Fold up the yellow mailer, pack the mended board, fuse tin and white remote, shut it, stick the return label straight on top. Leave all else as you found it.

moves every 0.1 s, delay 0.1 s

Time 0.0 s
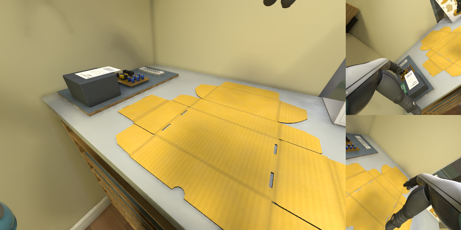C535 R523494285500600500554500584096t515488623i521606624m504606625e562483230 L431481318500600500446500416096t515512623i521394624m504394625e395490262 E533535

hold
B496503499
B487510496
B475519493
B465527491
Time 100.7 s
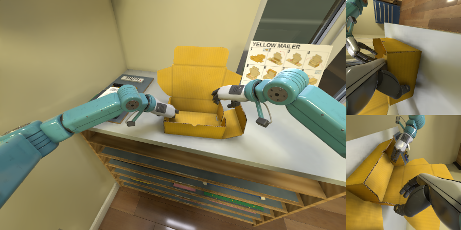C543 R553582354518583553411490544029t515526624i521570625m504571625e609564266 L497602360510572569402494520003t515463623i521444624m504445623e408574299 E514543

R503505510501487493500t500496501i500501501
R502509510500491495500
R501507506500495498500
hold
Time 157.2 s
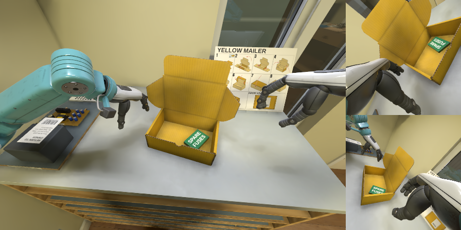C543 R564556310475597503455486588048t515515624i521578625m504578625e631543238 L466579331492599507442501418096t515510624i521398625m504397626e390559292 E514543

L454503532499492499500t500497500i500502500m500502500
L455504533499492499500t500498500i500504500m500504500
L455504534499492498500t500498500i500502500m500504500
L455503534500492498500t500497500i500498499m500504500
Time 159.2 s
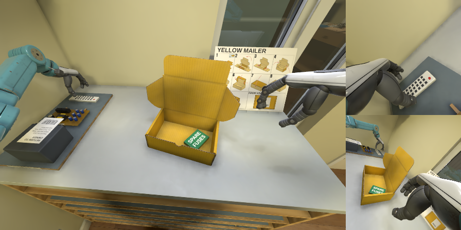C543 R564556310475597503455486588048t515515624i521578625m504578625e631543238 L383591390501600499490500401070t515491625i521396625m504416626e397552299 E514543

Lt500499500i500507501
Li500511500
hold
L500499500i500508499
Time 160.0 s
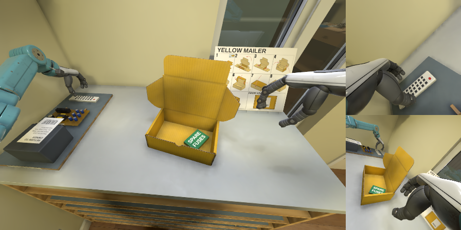C543 R564556310475597503455486588048t515515624i521578625m504578625e631543238 L383591391500600500490500400060t515488625i521410626m504417625e397552299 E514543

Li500504500
L500506501
L499514501
L499519501
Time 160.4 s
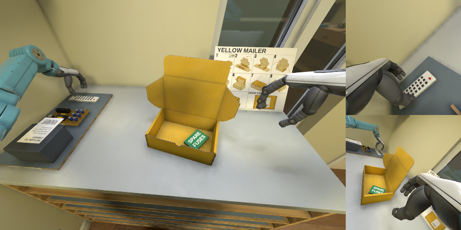C543 R564556310475597503455486588048t515515624i521578625m504578625e631543238 L383591391500600500490500400059t515490625i521415626m504417625e397553299 E514543

L499521500
L500520500
L500519500
L500513501
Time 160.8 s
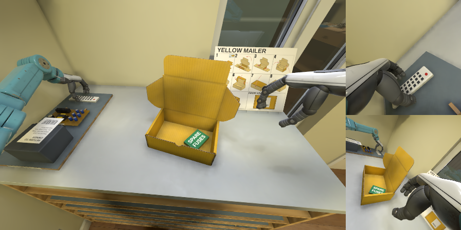C543 R564556310475597503455486588048t515515624i521578625m504578625e631543238 L383600391500600500490500400059t515490625i521416626m504417625e398556299 E514543

hold
hold
Lt500499500i500501500m500502500
Lt500493500i500506500m500507500
Lt500488500i500511500m500512500
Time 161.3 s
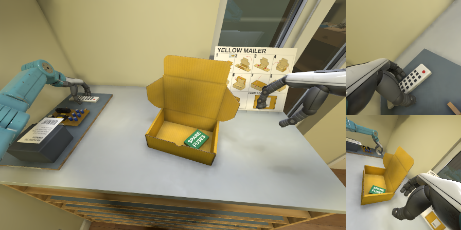C543 R564556310475597503455486588048t515515624i521578625m504578625e631543238 L383603391500600500490500400059t515490625i521416626m504417625e399557299 E514543

Lt500489500i500511500m500512500
Lt500489500i500512500m500507500
Lt500497500i500506500m500500499
Lt500498499i500503499m500502499
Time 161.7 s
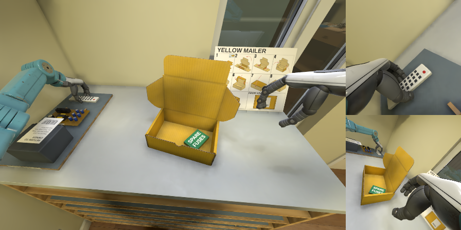C543 R564556310475597503455486588048t515515624i521578625m504578625e631543238 L383603391500600500490500400037t515480625i521428626m504428626e399557299 E514543

Lt501488497i500508497m500506498
Lt502478494i500514496m500509498
Lt502474493i499516496m500509498
Lt502473493i499517496m500510498
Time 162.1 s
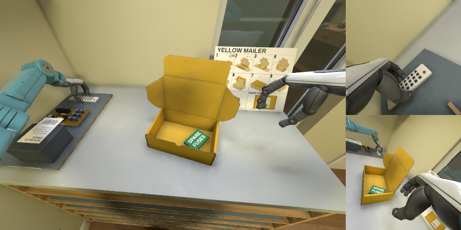C543 R564556310475597503455486588048t515515624i521578625m504578625e631543238 L383603391500600500490500400035t515479624i521429625m504429625e399557299 E514543

L500494500
L500487500
L500480500t502474492
L500477500
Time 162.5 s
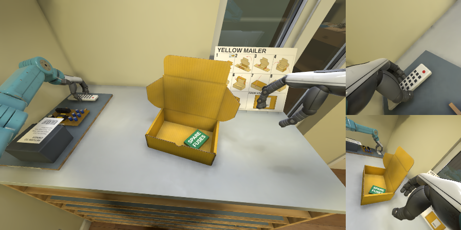C543 R564556310475597503455486588048t515515624i521578625m504578625e631543238 L382600391500600500490500400034t515479624i521430625m504430626e398556299 E514543

L500478500
L500482500
L500489500
L501495500
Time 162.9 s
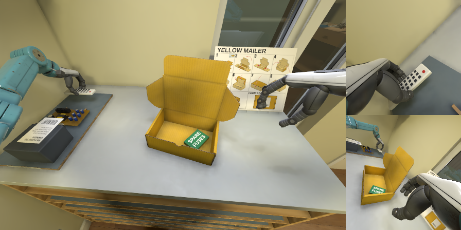C543 R564556310475597503455486588048t515515624i521578625m504578625e631543238 L382591391500600500490500400034t516479624i521430625m504429626e398552300 E514543

hold
hold
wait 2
Lt501475493e497497498
hold
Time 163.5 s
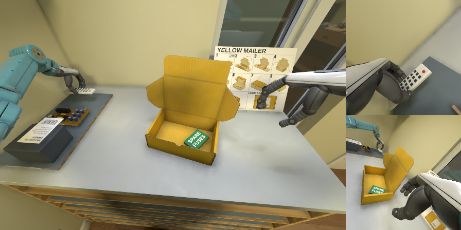C543 R564556310475597503455486588048t515515624i521578625m504578625e631543238 L383591391500600500490500400034t516479624i521430625m504429626e398552300 E514543

Le496494497
hold
Le497493497
hold
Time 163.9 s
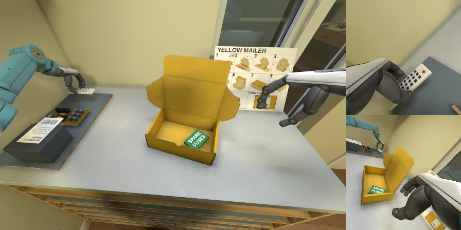C543 R564556310475597503455486588048t515515624i521578625m504578625e631543238 L383590391500600500490500400034t515479624i521430625m504429626e396550299 E514543

hold
Lt501476494i500516496
hold
L500500500
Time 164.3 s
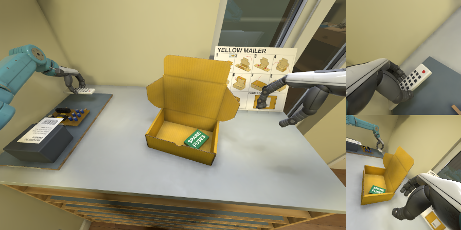C543 R564556310475597503455486588048t515515624i521578625m504578625e631543238 L383591391500600500490500400034t515479624i521430625m504429626e396549299 E514543

hold
hold
L500491500e499493499
L500479500
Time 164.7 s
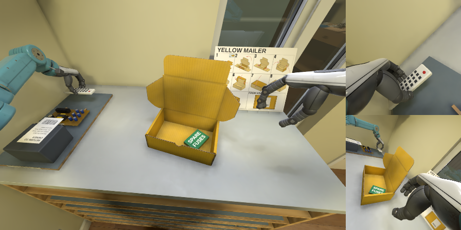C543 R564556310475597503455486588048t515515624i521578625m504578625e631543238 L383591391500600500490500400034t515479624i521430625m504430626e396549299 E514543

L509471493501502500500i499514496m501509497
L523470484500504500500t502476494
L532479475500507500500
L539491470500509500500
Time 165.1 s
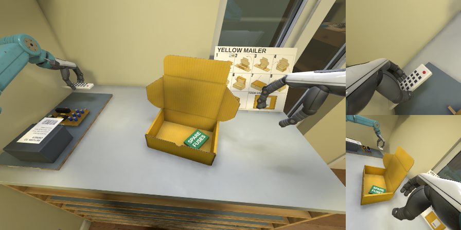C543 R564556310475597503455486588048t515515624i521578625m504578625e631543238 L387580388500600500487500401034t515479624i521430625m504430626e391545295 E514543

L543499466499510500500
L545500465499510499500
L545500466499510499500
L545500467500510499500
